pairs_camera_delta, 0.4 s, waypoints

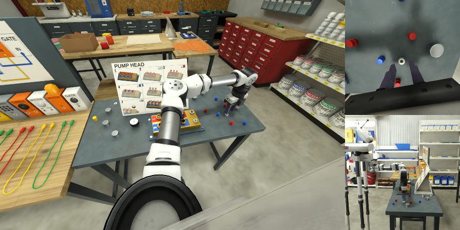R 343 -28 694, 1 67 75, 90 -33 28, 34. Base. Head -18 48. Camera 540, 0 -67 -74

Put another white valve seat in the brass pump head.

position x=-2 y=+18 z=+20
